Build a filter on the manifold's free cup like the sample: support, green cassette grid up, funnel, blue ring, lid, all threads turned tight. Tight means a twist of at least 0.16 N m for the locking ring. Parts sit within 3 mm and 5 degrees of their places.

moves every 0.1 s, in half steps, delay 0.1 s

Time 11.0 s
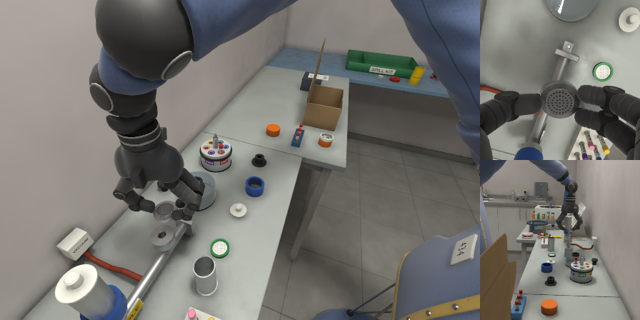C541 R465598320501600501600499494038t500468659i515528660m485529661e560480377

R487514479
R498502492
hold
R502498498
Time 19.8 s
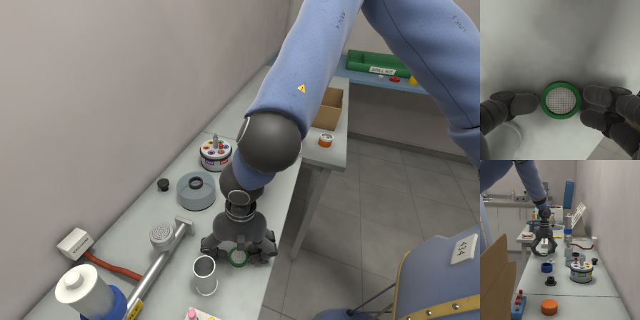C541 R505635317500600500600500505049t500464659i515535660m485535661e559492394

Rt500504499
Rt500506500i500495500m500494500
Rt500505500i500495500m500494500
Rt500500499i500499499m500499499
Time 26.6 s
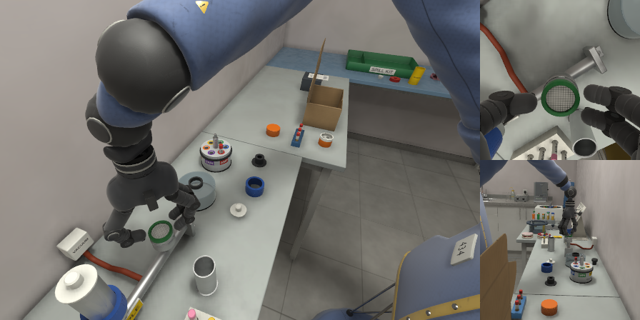C541 R464604316499600500584501554052t500462661i515536663m485537663e557479370

R581490442500490500500
R591510437500488498500
R579524446500490498500e508496508
R560532457498492498500e498504506
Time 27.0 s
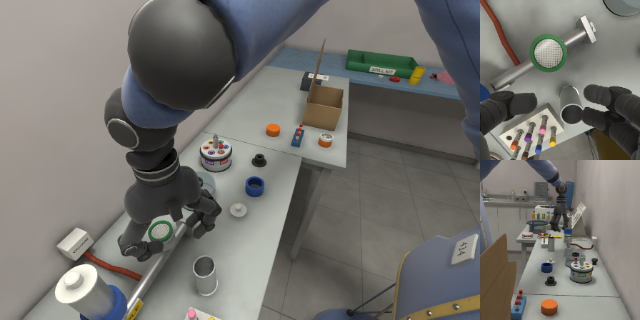C541 R478600306500600500581500559052t500462661i515536663m485537663e562474370

R537528472
R515514487
hold
hold
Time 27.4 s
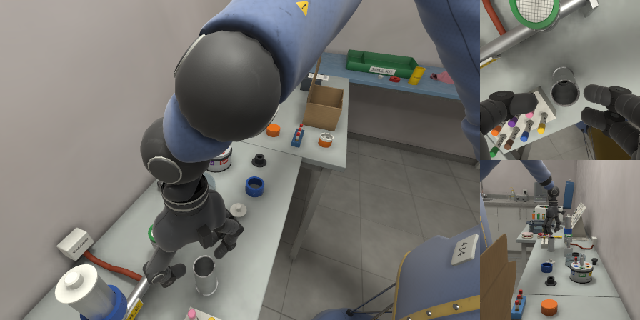C541 R486606301500600500579500562052t500462661i515536663m485537663e562475371

R506512500
R512526499502502500500
R510538499
R504544498
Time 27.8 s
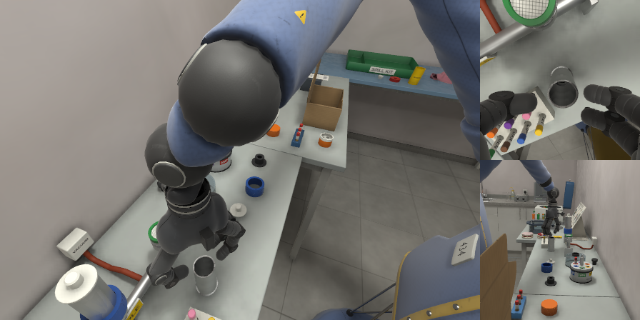C541 R487608301500600500579500562052t500462661i515536663m485537663e561476372

R500546498
R500544498
R502534498
R502524498
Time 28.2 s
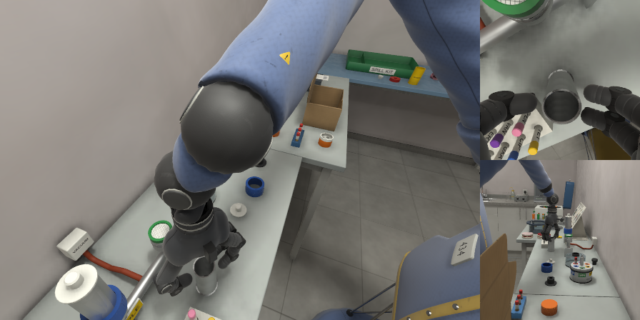C541 R488618301501600500579499561052t500462661i515536663m485537663e557481373

R502512498
hold
hold
hold
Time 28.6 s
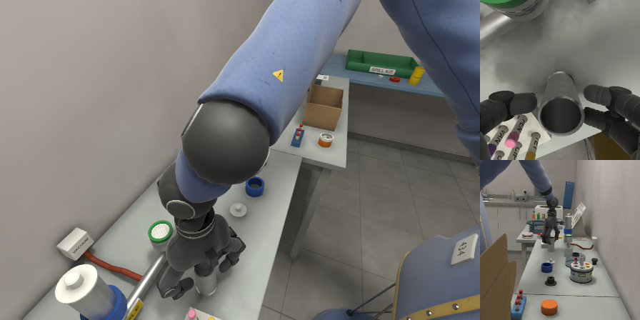C541 R488622301500600500579500561052t500462661i515536663m485537663e555483373

Rt500506498i500495497m500495497
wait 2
Rt500501499i500497499m500497499
Ri500495500m500494500
Rt500503500i500495500
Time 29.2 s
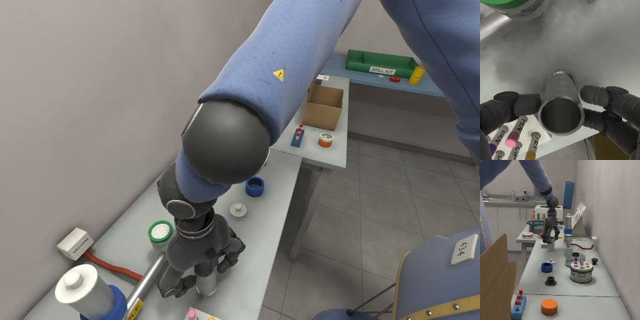C541 R488622301500600500579500561042t500468658i515531660m485532660e555483373

Rt500506501i500495500m500495500
Rt500502500i500499499m500500499
Rt500503498i500496498m500496498
Rt500507496i500492496m500491496
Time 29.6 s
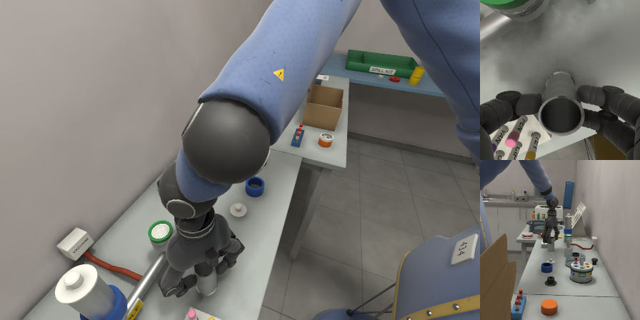C541 R488621301500600500579500561036t500470659i515528661m485528661e555483373

Rt500511495i500489496m500488496
Rm500490496
Rt500512495m500489496
Ri500490496
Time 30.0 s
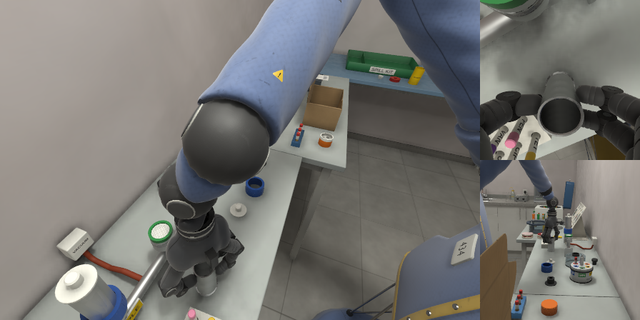C541 R488622301500600500579500561034t500470658i515527660m485527660e555483373

hold
hold
R500472498
R500444498e528472498
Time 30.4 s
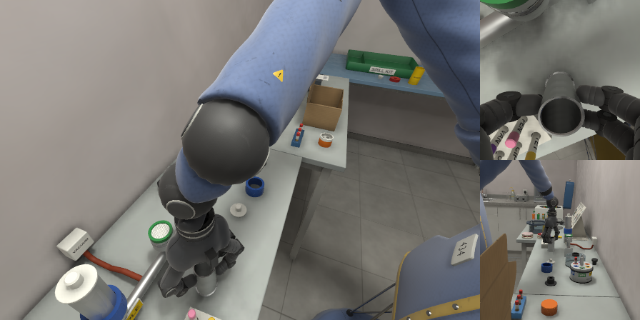C541 R488622301500600500579500561034t500470658i515527660m485527660e555483373

R496414500500498500500e542458496
R492396504500494500500e548452491
R483388511500494500500e547454489
R471392516500494500500e541458484
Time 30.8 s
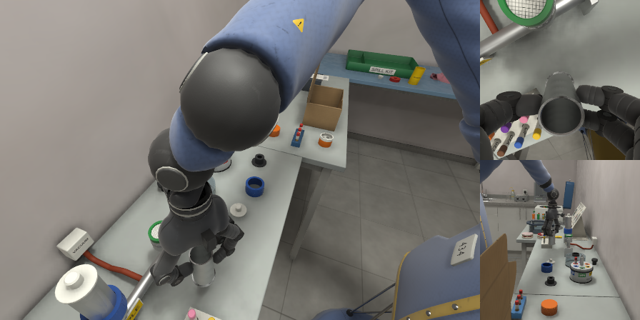C541 R487606302500600500578500563034t500470658i515527660m485527660e563475372

R455404524500494500500e529466476
R442416535500494500500e516474471
R428442544500494500500e498492470
R420466548500494500500e482504471
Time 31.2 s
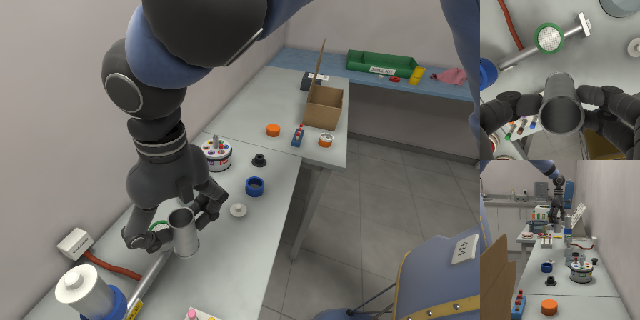C541 R478586307500600500575500566034t500470658i515527660m485527660e570467368

R432498540
R455516526502498502500
R481516513
hold
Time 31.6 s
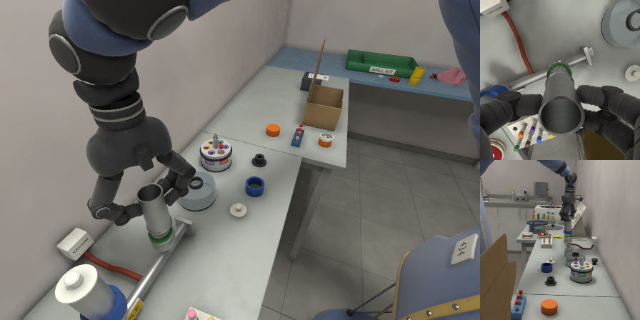C541 R465585316501600499573500568034t500470658i515527660m485527660e566469364

R502496498
hold
hold
hold
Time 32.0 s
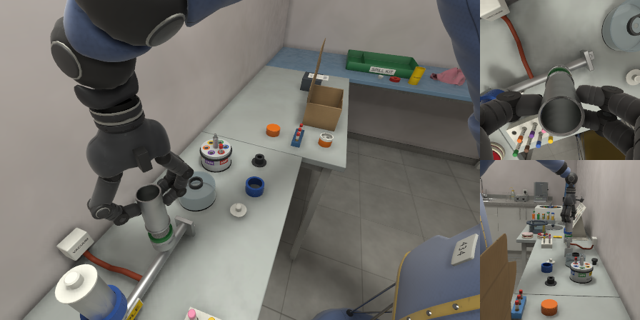C541 R464585316500600500573500568034t500470658i515527660m485527660e565469364

R500500498
R500504496500500498500
R500506496
R500508496502500498500
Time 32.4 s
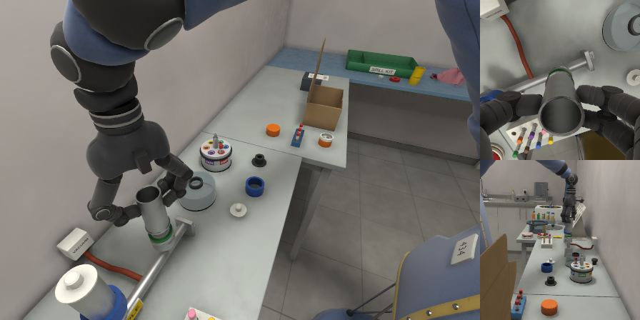C541 R464586316501600500573500568034t500470658i515527660m485527660e565470364

R502508498
R502508496
R500508496500500498500
R500508496
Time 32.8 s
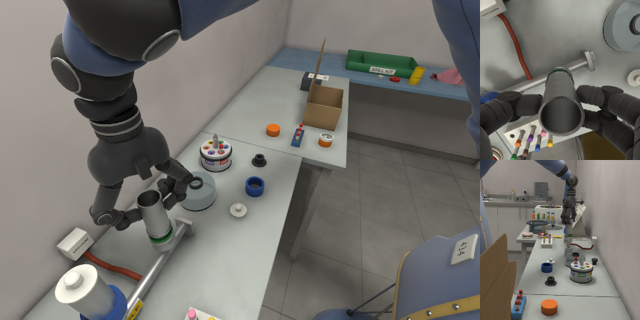C541 R464589316501600501573499568034t500470658i515527660m485527660e563471363

R500508498
R502508498
R502508498
hold
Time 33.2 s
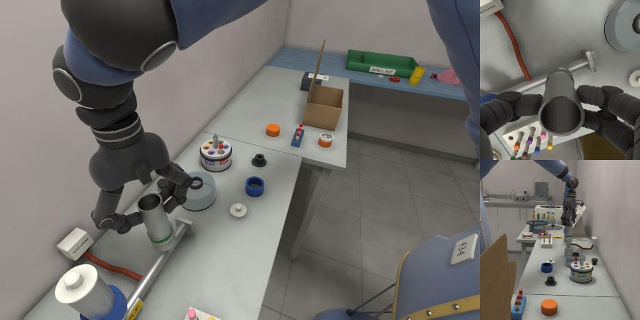C541 R464591316502600500573498568034t500470658i515527660m485527660e562472363

R502496498
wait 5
R500498498t500510496i500490496m500490496
Rt500505498i500496498m500495498
Rt500499500i500501500m500501500
Rt500498500i500502500m500502500
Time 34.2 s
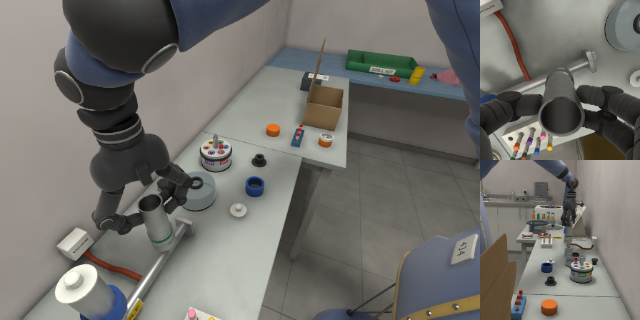C541 R464592316502600500573498568035t500470658i515527660m485527660e562472363

Rt500497500i500503500m500503500
Rt500496500i500504500m500504500
Rt500493505i500510506m500510506
Rt500491511i500513513m500513513
Rt500492513
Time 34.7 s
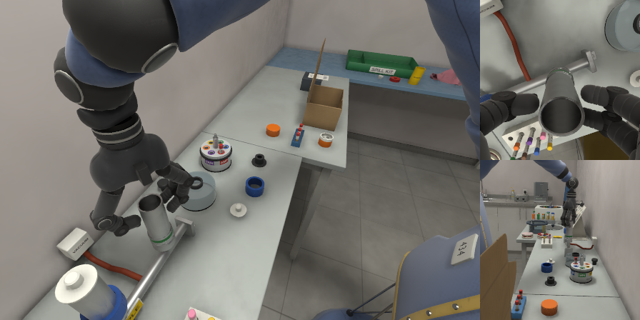C541 R464592316502600500573498568050t500463661i515535664m485535664e562472363

Ri500506507
Rt500497504m500501502
Rt500496502
Rt500499500
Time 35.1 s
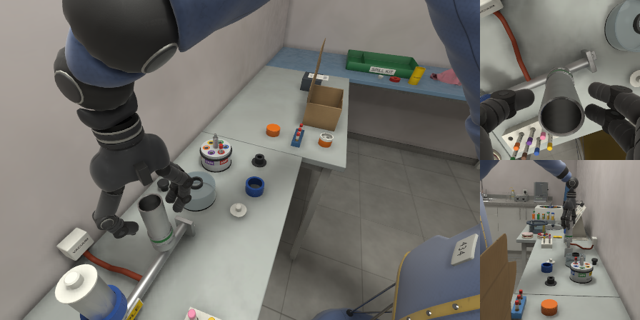C541 R464592316502600500573498568065t500456672i515544673m485544673e562472363

Rt500501499
hold
Rt500499500
R502496496
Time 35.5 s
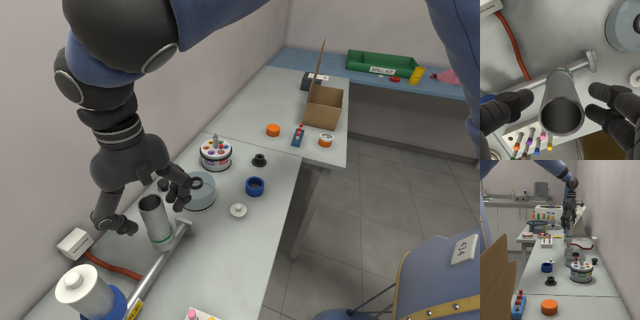C541 R464592316502600500573498568066t500456672i515544673m485544674e562472363

R502478496
R502454498498500502500
R502426500
R504406504500498502500
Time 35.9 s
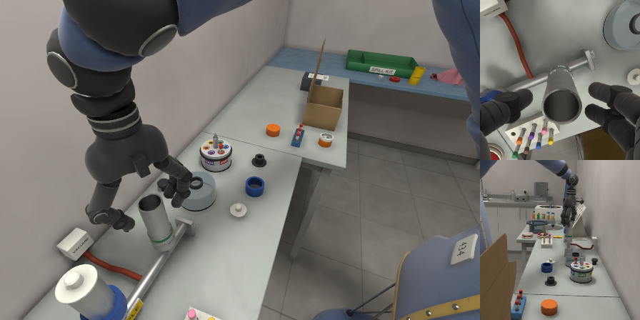C541 R464586316501600500573499568067t500454672i515544673m485544674e564471363

R521408519500490502500
R544428540500482500500
R563468563500476498500
R570504572500472498500
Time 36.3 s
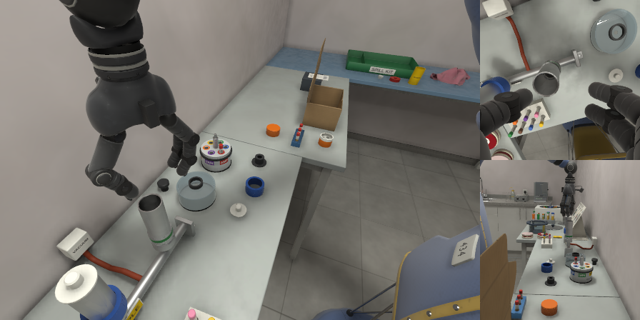C541 R470569322500600500567500574067t500454672i515544673m485544674e575462363

R570534572500468500500
R572544570502466500500e553492557
R570552564502464500500e549494551
R567554562500464500500e539506560
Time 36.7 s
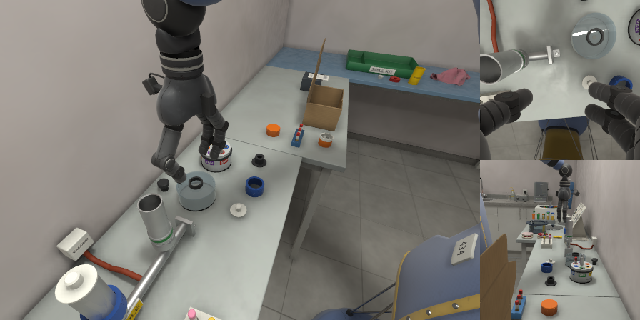C541 R484577337500600500548500588067t500454672i515544673m485544674e587459375

R563560563500464498500e528524581
R561564563500464498500e524528579
R561566561502464500500e524528573
R561564559502464500500e524538581
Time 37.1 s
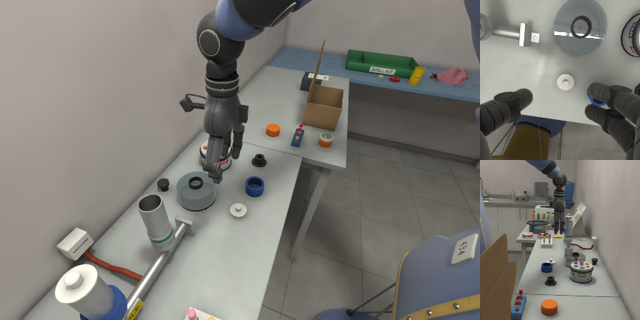C541 R497590351500600500523500597067t500454672i515544673m485544674e595462390

R561568557502466500500e522540579
R559572557500468500500e520542575
R557572555500472500500e518554581
R553574553502474500500e516556577
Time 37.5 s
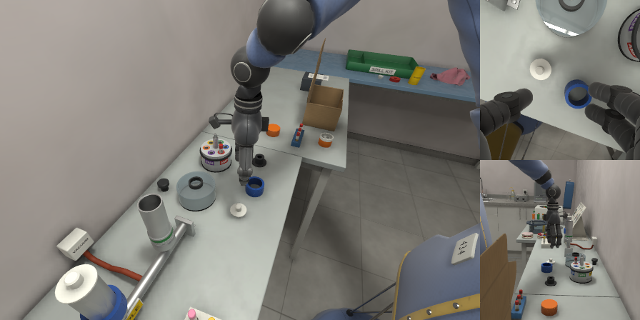C541 R510605364500600500499500600067t500454672i515544673m485544674e601469406

R542566542502480500500e508554566
R531552526502488500500e499556560
R519534513e496546544
Re497524520
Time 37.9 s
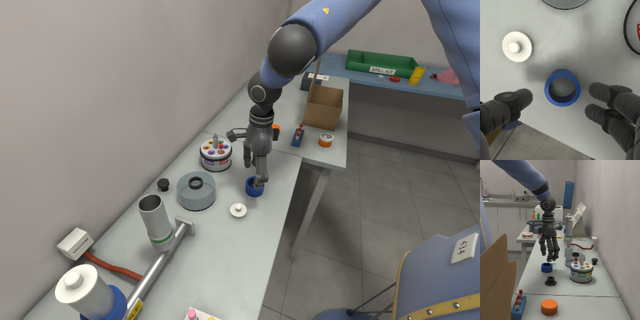C541 R518618372499600500486500599067t500454672i515544673m485544674e603481421

hold
hold
hold
hold
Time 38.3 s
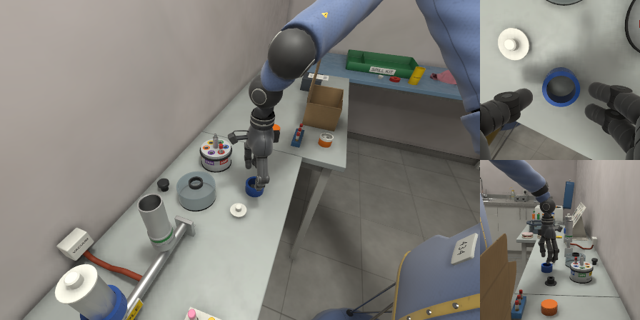C541 R518619372499600501486499599067t500454672i515544673m485544674e603483423

R502514500498498498500
R502532498
R502544498
R500544498
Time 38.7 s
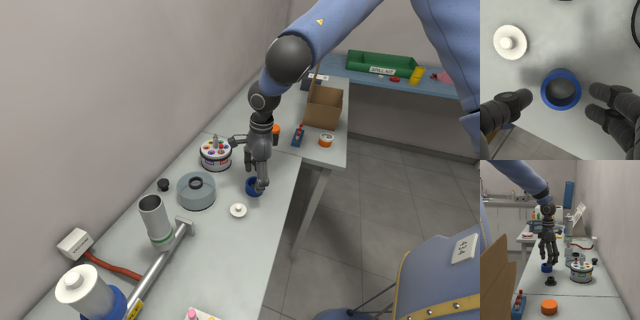C541 R518623372500600500486501599067t500454672i515544673m485544674e602485424

R502538498
R502528496
R500512496
R500502498
